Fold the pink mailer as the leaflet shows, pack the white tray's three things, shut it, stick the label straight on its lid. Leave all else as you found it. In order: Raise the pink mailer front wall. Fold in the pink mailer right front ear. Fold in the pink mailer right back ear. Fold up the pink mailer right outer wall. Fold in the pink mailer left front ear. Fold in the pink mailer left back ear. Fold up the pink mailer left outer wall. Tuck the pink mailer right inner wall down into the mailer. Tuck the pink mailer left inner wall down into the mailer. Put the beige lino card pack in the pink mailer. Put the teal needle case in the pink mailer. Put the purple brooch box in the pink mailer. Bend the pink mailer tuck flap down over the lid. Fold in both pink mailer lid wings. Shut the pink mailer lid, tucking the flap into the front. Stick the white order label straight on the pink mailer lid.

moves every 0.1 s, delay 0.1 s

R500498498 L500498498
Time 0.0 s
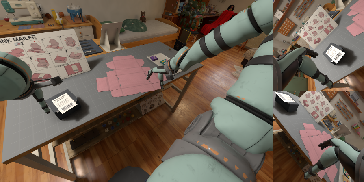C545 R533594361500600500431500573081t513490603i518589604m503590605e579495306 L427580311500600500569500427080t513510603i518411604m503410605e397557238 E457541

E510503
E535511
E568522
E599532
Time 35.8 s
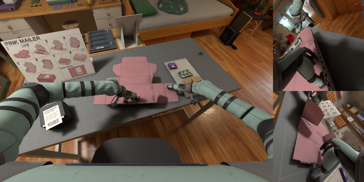C556 R562655351490597524413480545032t513509591i513570591m505536563e615592271 L494656333500600501402500479030t510491591i513432591m505463562e412583300 E500555

R497490502499500509500
R498486501499500512500t501501500
R498482501499500515500 Li499494501
R498479501499500516500
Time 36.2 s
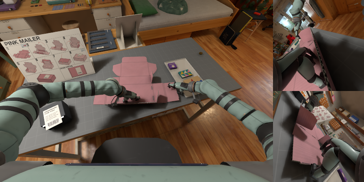C556 R562650351475594523417467546033t512508591i513570591m505536563e615594268 L494656333500600501402500479030t510490591i513431591m505463562e412583300 E500555

R494475501498500510500t502502499e504495499
R489471502497500503500e511482507 Li499494502
R482467502496499497500t502502499e513474513
R477467501496499494500e512469518 Lt499502502
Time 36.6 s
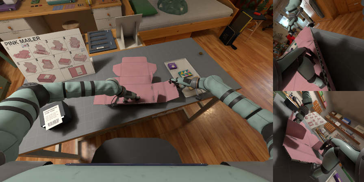C556 R559639351465592520421460547032t513509591i513570591m505536563e617591268 L494656333500600501402500479031t510490591i513430591m505463562e412583300 E500555

R473469500496499491500e508466523
R469472500496499489500t501501500e501466528
R465476500496499488500 Lt500502502
R463480500497500487500t501500500
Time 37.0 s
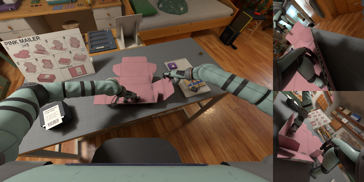C556 R547626350479597514416475547031t513510591i513570591m505536563e621577278 L494656333500600501402500479031t510490591i513430591m505463562e412583300 E500555

R461486500499500488500
R460491500500500489500 Lt500503502
R460495499500501490500
R460499499500501490500t500499500
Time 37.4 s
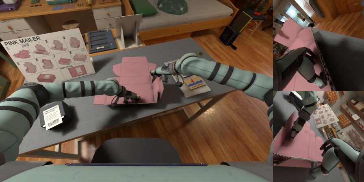C557 R528621350499599513412493548031t514510591i513570591m505536563e610570294 L495656333500600501402500479031t510490591i513430591m505463562e412583300 E500555

R461504499500500491500
R464508499501500492500t499499500
R478505500501500495500
R493501500500500498500
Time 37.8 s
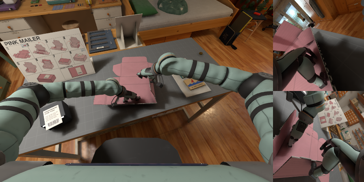C557 R515623349510599513412503548032t513508591i513570591m505536563e598572302 L495656333500600501402500479031t511491591i513430591m505463562e413583300 E500555

hold
Lt500503502
hold
Rt501499503i500503504m500500503
Rt501495509i501509511m499504519
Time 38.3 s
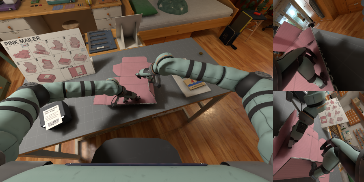C557 R514623349511598513412504548032t512508591i513570592m505536563e596572303 L495656333500600501402500479031t511491591i513430591m505463562e412583300 E500555

Rt500488512i503515512m498524536
Rt497485509i504512508m499544536 Lt500504502
Rt498488503i502507502m501543521
Rt502495501i503503500m499531506
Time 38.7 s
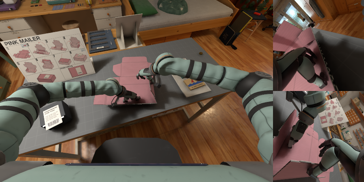C557 R515623349511598513412504548063t511496603i515586604m504557599e597572303 L495656333500600501402500479031t511491591i513430591m505463562e412583300 E500555

Rt504497500i502502500m500516500 Li500494502
hold
R500497501i500493501m500497500
R501488501499498500500t501501500i500488501m500489500
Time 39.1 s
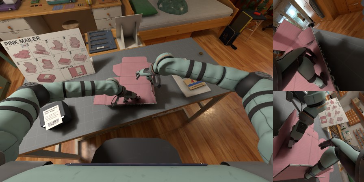C557 R515623349511598513412504548081t512489603i518589604m504589605e597572303 L495656333500600501402500479032t511491591i513430592m505463562e412583300 E500555

R502477501499497501500i500487500m500488500 Li499495502
R504471500498496501500i500489500m500488500
R505471499497495501500t500510502i500499500m499500500
R505481495498495501500t500516503i500497501m500499500 Lt499503502
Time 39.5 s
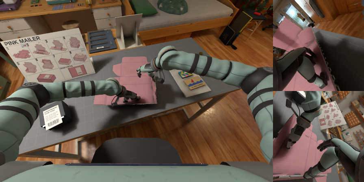C557 R516615349510599512410503544073t513490603i518574605m504576605e599566304 L495656333500600501402500479032t511491591i513430592m505463562e412583300 E500555

R505494491498495501500t500516502i500496500m500499500 L497507500
R504507487497495501500t500503500i500496500m500495500 L495496501
R503518485497494501500t500504499m500495500 L492483502499499500500
R500522486497493502500t500501500i500497500m500498500 L491470502500498499500t501501500i499500500
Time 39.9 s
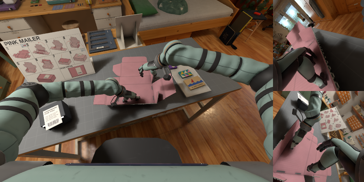C557 R518613344507599509407503536055t513504605i518570606m503573605e603565300 L493654332500600500402500479036t510493593i512426593m505463562e410580299 E500555

R497525486497493502500t501520499i500485498m500493499 L490465501500498500500t502498499i500504499
R492532488496492502500t499500500i500501500m500498500 L492470500500498500500t503498498i501505498
R488539492496490502500t499498499i500504500 L494476500500498500500
R487541495497491502500t499495499i500508500 L491475499500498500500
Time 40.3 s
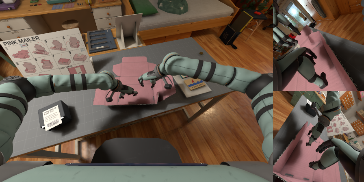C557 R516624339504600505403502526039t513514605i518562605m503568605e602572299 L490643333500600501403500476033t512492592i512429592m505463562e405574299 E500555

R487540495497492502500i500503500 L486473497499498500500
R489533494498495501500 L481477492499497500500
R493527494499498500500 L475484485500497500500
R496525492 L467491475500497500500
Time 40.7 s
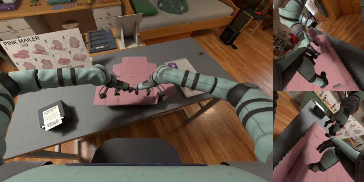C557 R510644336501600500401501513048t513509604i518570605m503570605e593584297 L483631331500600501404500472032t513491591i513430591m505463562e395565294 E500555

R497524490 L460496469499496500500
R499520491 L458499467499496500500
R500515494 L460502468499497500500
R502509496 L468507474
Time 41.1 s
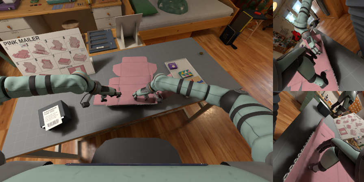C557 R509653334500600500401500513047t513509604i517569605m503569605e592589295 L465630318500600501406501466032t513491591i513430591m505463562e380559279 E500555

L477514482499499500500
Rm500502501 L485523490
Rt502500501i502501501 L492528494
Rm501502501 L497525497
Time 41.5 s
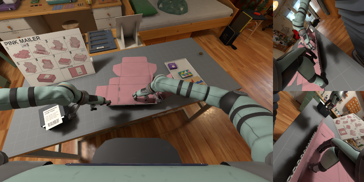C557 R509653334500600500401500514047t512509604i516569605m503569605e592589296 L456636312501600500406501465032t513491591i513430591m505463562e377560274 E500555

L499518499
Rt502499500i502501500 L500510500
hold
Ri502502500m500503501
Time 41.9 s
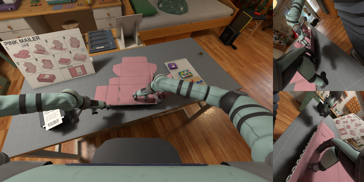C557 R509653334500600500401500514047t512509605i517569605m504569605e592589296 L455645311501600500406501465032t513491591i513430591m505463562e378565274 E500555

R502509497
Rt502499501
hold
Ri502502501 L501498500
Rm500504501
L501498500
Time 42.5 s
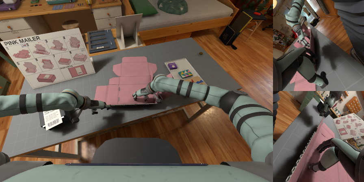C557 R509653334500600500401500514047t512509605i518570605m504569605e592589296 L455645311500600500406500465032t513491591i513430591m505463562e378565274 E500555

Rm499504501
Rt502498500
hold
Ri502502500 L500498503
L500498510
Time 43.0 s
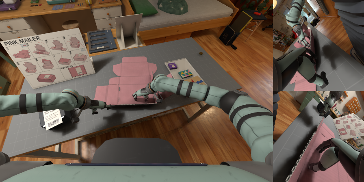C557 R509653334500600500401500513048t512509605i518569606m503570605e592589296 L455645311500600500406500465032t513491591i513430591m505463562e378565274 E500555

Rt503498500 L500499516
Ri501502500m500504501 L500499518
L499498519
Rt503498500 L499499519
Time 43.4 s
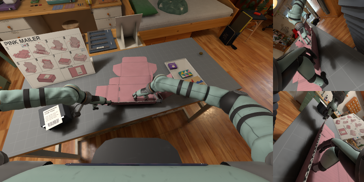C557 R509653334500600500401500513048t512509604i518570605m503570605e592589296 L455644318501600500406501465032t513491591i513430591m505463562e380564277 E500555

L500499520
L503499523i499499500
L509499522501495501500
Ri500502500 L516499518500487501500
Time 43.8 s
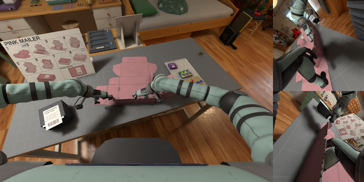C557 R509653334500600500401500513048t512509604i518570605m503570605e592589296 L457645329500600500407500462032t513491591i513431591m505463562e384565283 E500555

L522499512500482500500
R502509497500500499500 L527499506500480500500
Rt504498501m500505502 L528499500501481500500
L526499493501483500500
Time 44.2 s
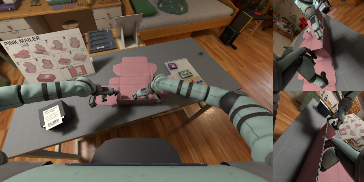C557 R509653334500600501401500513048t512509604i518570605m503570605e592589296 L467645332500600499421500438032t513491591i513430591m505463562e389574285 E500555

L523499487501484500500
L521500482501485500500
L519501478500486500500
Ri499502501 L518501476500486501500
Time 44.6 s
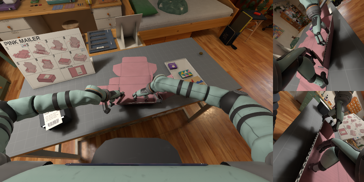C557 R509653334500600501401500513048t512509605i518570605m503570605e592589296 L477645325501600500438500421032t513491591i513430591m505463562e394587281 E500555

Rt504497500 L513499486501489501500
L505498505i500500501
L501498518
Rm501505501 L499497522e503491513
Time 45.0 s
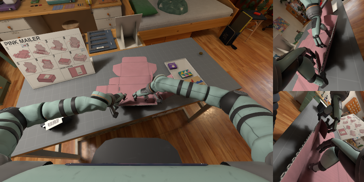C557 R509653334499600501401499513048t512509604i518570606m503570605e591589296 L479645324500600501446500416032t513492591i512430592m505463562e397592281 E500555

L499497517i500501500
Rt505497500i500502499 L499498508500500500500t499499500
Rm501505501 Lt498499500i500501499
hold
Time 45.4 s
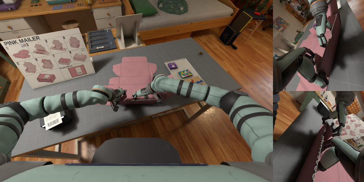C557 R509653334499600501401499513049t513509604i518570605m503570605e592589296 L479644330500600500446500416032t514492591i513430592m505463562e398589284 E500555

Rt504497501
Rm501505502 L500492500500501500500
Ri499500501 L500479501501503500500
L498468504503505499500
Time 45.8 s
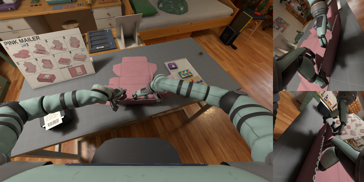C557 R509653334500600501401500513049t513509605i518571605m504570605e592589296 L479640330500600501445501417032t513492592i513430592m505463562e397587285 E500555

Rt504497500 L494464509504506499500t498499499
L489468515504507500500t499499499
Rt501503500i500498500m500500501 L485474522504507500500t501500500
Rt501510499i500494499m500497499 L482483529505508499500
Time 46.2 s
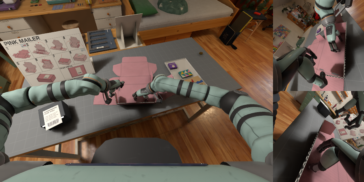C557 R509652334500600501401499513049t513509605i518571606m504570605e592589296 L475626337501600508437507423031t512490591i513430591m505463562e391576287 E500555

Rt501515498i500490499m500495499 L479493534506509499500
Rt501513499i500491500 L479504537506510499500
Rt501510499i500493500m500499500 L479516541507512499500
Rt501504500i501494500 L480524542507512499500
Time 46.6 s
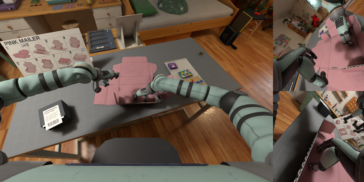C557 R509653334500600500401500513043t512513604i517571605m504565604e592589296 L466628354505599516425514435031t513491591i513430591m505463562e390570289 E500555

Rt501502500i501496500m500502500 L481528540507510499500
Rt501500500i501497500m500502500 L482530538506508499500
L485532533504505500500
Rt501499501m500502501 L490533525503502500500
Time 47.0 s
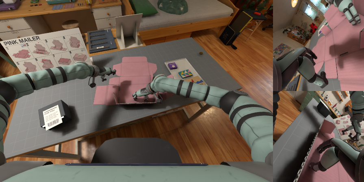C557 R509653334500600500401500513044t512512604i517570605m503567604e592589296 L458640369508597523418520446031t513491591i513430591m505463562e395571293 E500555

Ri501498501 L495532513
L499527504
Rt500498500 L502520500
R503509498 L503513499
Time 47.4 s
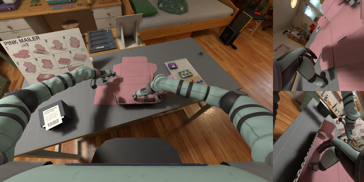C557 R509653334500600500401500513044t512512604i517570605m504568605e592589296 L456652375509597525418521447031t513491591i513430591m505463562e404584293 E500555

L503506499
Ri501499500 L504502499
L506500499
L507500500
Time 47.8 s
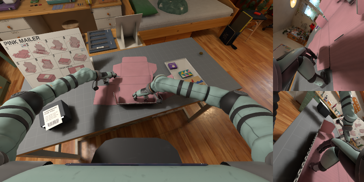C557 R509653334499600500401499514044t512512604i517570605m504568605e592589295 L457655375509596525418521447031t513491591i513430591m505463562e407587293 E500555

L508500500
L508498500
L505495500
L504492500t501500500
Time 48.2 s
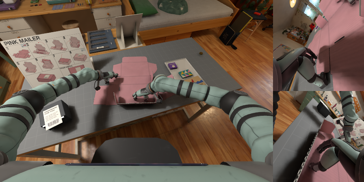C557 R509653334500600501401499514044t512512604i517570605m504567605e592589296 L460655375508597525418521447032t512492592i513430591m505463562e408586294 E500555

L503490499
L501492499t502499499
L497502500t502498499
L495510500t502498499
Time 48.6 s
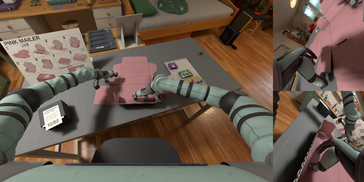C557 R509653334500600500401499514044t512512604i517570605m504567605e592589295 L460652375509596525418521447032t512492591i513430591m505463562e406584294 E500555

L501508499
L507500500t499500500
L506495500500500499500
L504491500500500496500
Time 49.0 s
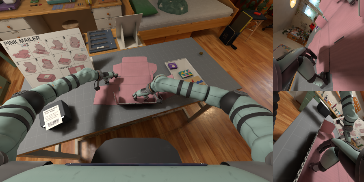C557 R509653334500600501401500514044t512512604i517570605m504567605e592589295 L460655375509596525418521447032t512492591i513430591m505463562e408586294 E500555

L503486501500500493500t501499500
L504483501499500491500
L507480500497501489500t502498499
L510477501496501489500e500497502
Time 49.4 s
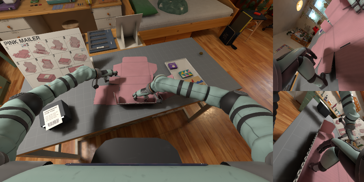C557 R509653334500600501401500514044t512511604i517570605m504567605e592589296 L461648375522595522421531447033t511492592i513430591m505463562e406588292 E500555

L517477502494500494500
L523480502494500500500t503498499
L528485501496501503500
L532492501497501506500
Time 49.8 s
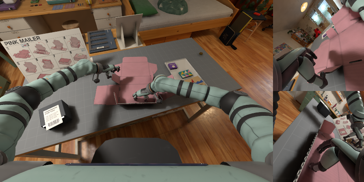C557 R509653334500600501401500514044t512511604i517570605m503567605e592589296 L469639376524596515421529446031t512490591i513430591m505463562e407580298 E500555

L533500501498500508500
L533506501499500508500t502501500
L531513501500500508500t501502501
L527519501500500509500t500504501e529492515
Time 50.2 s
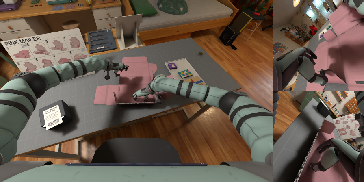C556 R509653334499600501401499514044t512512604i517571605m503568605e591589296 L481639376514598513418519445027t515487590i513430591m505463562e413574305 E500555

L524518502500500509500t500504501
L521518501500500509500t500502500
L517521500500500509500t499502500
L512521500501499508500t499501500
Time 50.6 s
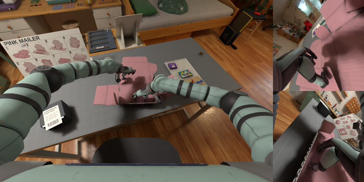C557 R509653334499600500401499514045t513512604i517570605m504568605e592589295 L491650376498599512416505445032t514492591i513430591m505463562e430574310 E500555

L506512500
L502502500500500501500
Lt500499500
hold
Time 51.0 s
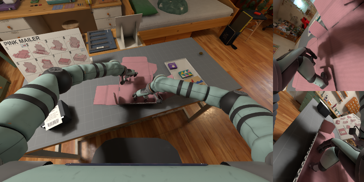C557 R509653334499600500401499514044t513512604i517570605m504568605e592589295 L492653376495599513417503445033t513492591i513430591m505463562e434575310 E500555

L499495499t499499500
L496483499
L493470499501500499500
L491459498502500498500t500499500
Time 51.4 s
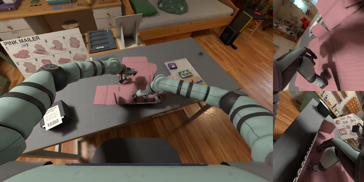C557 R509653333499600500401499514045t513512604i517570605m504568605e591589295 L491646376495599514417504445032t512492591i513430591m505463562e429569311 E500555

L487455497502500498500
L482462494501501498500e470472497
L476471490501501497500
L467481487501500497500
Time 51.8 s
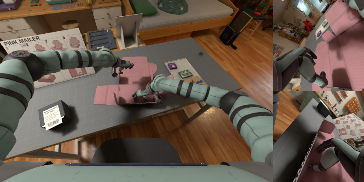C557 R509653334499600500401499514045t513512604i517570605m504568605e592589295 L484631374498599517416508446031t512491591i513430591m505463562e419559311 E500555

L459491483501500497500
L450497478502501496500
L445500475503501496500
L449506474502501497500
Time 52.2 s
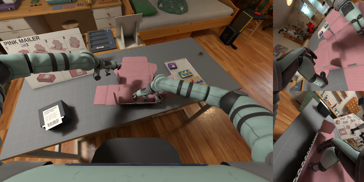C557 R509653334499600500401499514045t513512604i517570605m504568605e592589295 L462627365504598521417515447031t512491591i513430591m505463562e395554298 E500555

L456513473502501497500
L461523472502500497500
L466531471501500498500
L471538472
